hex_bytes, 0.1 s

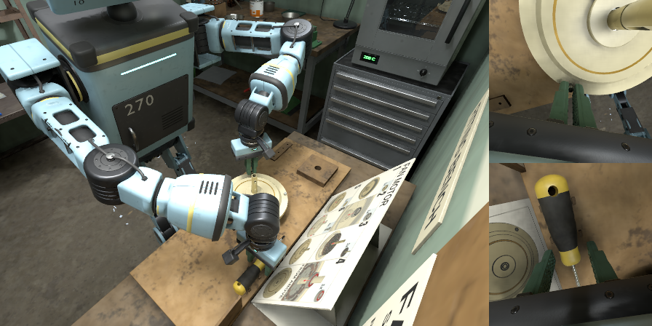R 26 659 311, -1 100 -1, -76 0 65, 46. L 9 608 597, -1 100 0, -94 -1 -33, 8. Base. Camera 694, -1 69 72, 100 2 0

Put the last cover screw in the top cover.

800800800800800800953801800816800800800FFF800800800
